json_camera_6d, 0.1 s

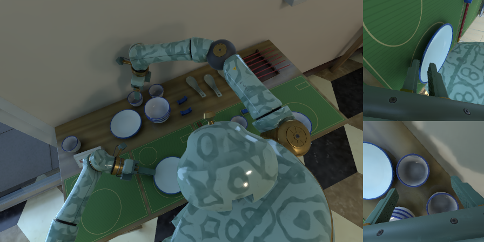R -193 -153 859, -21 41 89, 11 -89 43, 94. L -122 208 754, 86 29 41, 49 -33 -81, 17. Base. Camera 784, -9 -44 -89
{"right": {"position": [-0.193, -0.153, 0.859], "rotation": [-0.972, -0.186, -0.147, 0.105, -0.895, 0.435], "gripper": 0.094}, "left": {"position": [-0.122, 0.208, 0.754], "rotation": [0.103, -0.899, 0.426, 0.495, -0.326, -0.806], "gripper": 0.017}, "base": [0.000, 0.000, 0.000]}

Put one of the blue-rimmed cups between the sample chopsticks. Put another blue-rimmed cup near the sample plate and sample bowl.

{"right": {"position": [-0.218, -0.139, 0.863], "rotation": [-0.972, -0.185, -0.147, 0.105, -0.895, 0.433], "gripper": 0.094}, "left": {"position": [-0.142, 0.203, 0.750], "rotation": [0.094, -0.901, 0.424, 0.504, -0.324, -0.800], "gripper": 0.017}, "base": [0.000, 0.000, 0.000]}
